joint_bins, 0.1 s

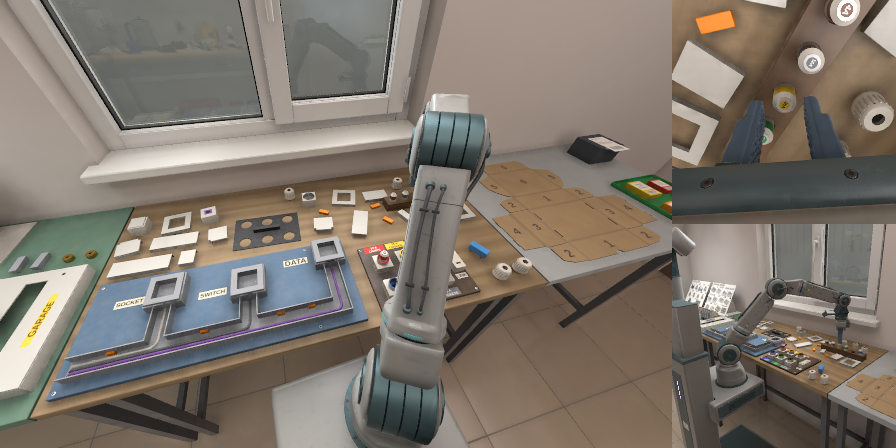R joints 32 35 -5 73 3 72 22, 547 -340 76, 0 0 -100, 85 52 0, 31. Torso joints 355. Base. Camera 1 125 549, 68 -22 -70, -31 -95 0

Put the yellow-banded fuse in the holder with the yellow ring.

128 129 128 130 128 125 128 72 128 128 128 128
